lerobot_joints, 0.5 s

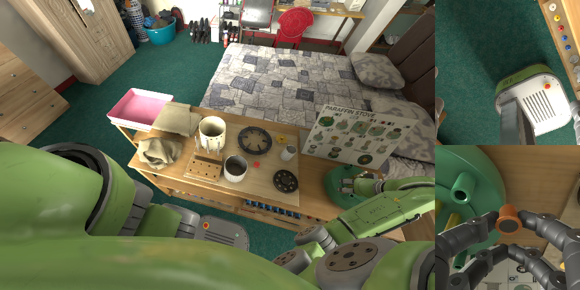R joints 49 -13 53 79 147 135 -8, 421 -476 150, 34 4 -94, -10 100 1, 12, tips 18 -13 146, 18 15 146, -18 6 146, -18 -5 146. L joints 90 -28 54 82 52 -137 112, 83 527 59, 0 0 -100, 87 -50 0, 126, tips 18 74 147, 18 -74 147, -18 -74 147, -18 74 147. Torso joints 752. Base. Camera 98 18 785, 51 14 -85, 26 -97 0
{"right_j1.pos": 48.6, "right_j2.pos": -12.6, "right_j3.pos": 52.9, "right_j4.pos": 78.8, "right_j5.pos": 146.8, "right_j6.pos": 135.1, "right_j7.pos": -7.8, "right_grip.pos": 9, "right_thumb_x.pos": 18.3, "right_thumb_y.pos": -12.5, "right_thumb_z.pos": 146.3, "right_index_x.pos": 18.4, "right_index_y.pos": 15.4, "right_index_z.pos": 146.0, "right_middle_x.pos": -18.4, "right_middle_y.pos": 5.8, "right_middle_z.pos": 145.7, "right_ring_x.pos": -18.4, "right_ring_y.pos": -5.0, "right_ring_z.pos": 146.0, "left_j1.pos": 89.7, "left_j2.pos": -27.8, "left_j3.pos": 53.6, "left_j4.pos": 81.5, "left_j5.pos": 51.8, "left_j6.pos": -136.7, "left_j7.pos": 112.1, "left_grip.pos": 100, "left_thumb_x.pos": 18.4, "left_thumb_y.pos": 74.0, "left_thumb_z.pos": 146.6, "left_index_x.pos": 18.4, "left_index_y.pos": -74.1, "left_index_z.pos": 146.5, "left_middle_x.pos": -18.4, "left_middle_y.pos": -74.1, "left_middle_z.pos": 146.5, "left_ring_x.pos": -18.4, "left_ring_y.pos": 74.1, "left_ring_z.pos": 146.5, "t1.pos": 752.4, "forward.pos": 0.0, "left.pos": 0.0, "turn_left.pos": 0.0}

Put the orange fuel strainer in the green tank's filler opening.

{"right_j1.pos": 60.2, "right_j2.pos": 9.1, "right_j3.pos": 55.1, "right_j4.pos": 52.1, "right_j5.pos": 145.8, "right_j6.pos": 140.7, "right_j7.pos": -30.5, "right_grip.pos": 0, "right_thumb_x.pos": 18.3, "right_thumb_y.pos": -2.1, "right_thumb_z.pos": 142.2, "right_index_x.pos": 18.4, "right_index_y.pos": -0.3, "right_index_z.pos": 140.0, "right_middle_x.pos": -18.4, "right_middle_y.pos": -10.1, "right_middle_z.pos": 137.8, "right_ring_x.pos": -18.4, "right_ring_y.pos": 10.8, "right_ring_z.pos": 138.2, "left_j1.pos": 89.7, "left_j2.pos": -27.1, "left_j3.pos": 52.2, "left_j4.pos": 82.4, "left_j5.pos": 51.8, "left_j6.pos": -136.8, "left_j7.pos": 112.2, "left_grip.pos": 100, "left_thumb_x.pos": 18.4, "left_thumb_y.pos": 74.0, "left_thumb_z.pos": 146.6, "left_index_x.pos": 18.4, "left_index_y.pos": -74.1, "left_index_z.pos": 146.5, "left_middle_x.pos": -18.4, "left_middle_y.pos": -74.1, "left_middle_z.pos": 146.5, "left_ring_x.pos": -18.4, "left_ring_y.pos": 74.1, "left_ring_z.pos": 146.5, "t1.pos": 754.1, "forward.pos": 0.0, "left.pos": 0.1, "turn_left.pos": 0.0}
